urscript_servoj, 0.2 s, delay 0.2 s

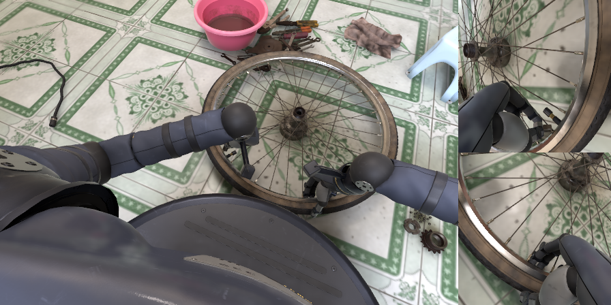R joints 63 39 -102 110 56 -60 61, 368 -92 60, -50 -3 -87, 81 35 -48, 35, tips 14 19 124, 23 69 126, 6 69 125, -10 43 56, -22 42 51. L joints 23 29 -50 112 15 -93 -4, 437 165 80, -1 57 -82, -65 62 44, 0, tips 13 -38 124, 17 -54 125, 7 -45 62, -11 -43 56, -22 -42 51. Torso joints 9. Camera 109 26 701, 43 19 -88, 40 -92 0
servoj([1.1040, 0.6818, -1.7782, 1.9154, 0.9783, -1.0477, 1.0718]) # right
rq_move(163) # right
set_thumb([0.014, 0.019, 0.124]) # right
set_index([0.023, 0.069, 0.126]) # right
set_middle([0.006, 0.069, 0.125]) # right
set_ring([-0.010, 0.043, 0.056]) # right
set_little([-0.022, 0.042, 0.051]) # right
servoj([0.3941, 0.5009, -0.8700, 1.9484, 0.2585, -1.6192, -0.0729]) # left
rq_move(255) # left
set_thumb([0.013, -0.038, 0.124]) # left
set_index([0.017, -0.054, 0.125]) # left
set_middle([0.007, -0.045, 0.062]) # left
set_ring([-0.011, -0.043, 0.056]) # left
set_little([-0.022, -0.042, 0.051]) # left
set_torso([0.009])

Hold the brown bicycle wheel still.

servoj([1.1035, 0.6797, -1.7756, 1.9163, 0.9730, -1.0445, 1.0775]) # right
rq_move(201) # right
set_thumb([0.021, 0.057, 0.111]) # right
set_index([0.021, 0.049, 0.119]) # right
set_middle([0.005, 0.052, 0.118]) # right
servoj([0.3805, 0.4257, -1.0558, 1.9224, -0.1182, -1.7012, -0.0507]) # left
set_thumb([0.022, -0.070, 0.108]) # left
set_index([0.023, -0.023, 0.108]) # left
set_middle([0.006, -0.045, 0.062]) # left
set_torso([0.010])
